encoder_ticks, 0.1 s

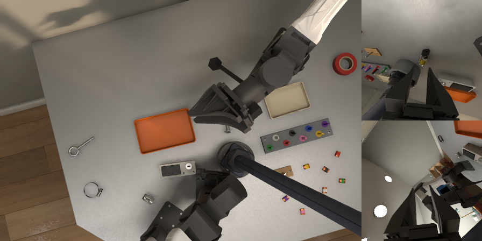R joints 85 -56 158 -7 101 -61, 157 -24 219, 29 95 -8, -48 7 -88, 36. L joints 103 -29 143 44 95 44, -1 105 53, 0 -39 -92, 85 49 -20, 33. Camera 147 49 989, 4 -6 -100, -83 -55 0
3012,1411,3846,1968,3202,1358,36,3225,1712,3674,2550,3134,2551,33

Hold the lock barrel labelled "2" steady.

3012,1411,3846,1968,3202,1358,36,3226,1694,3627,2613,3137,2551,33
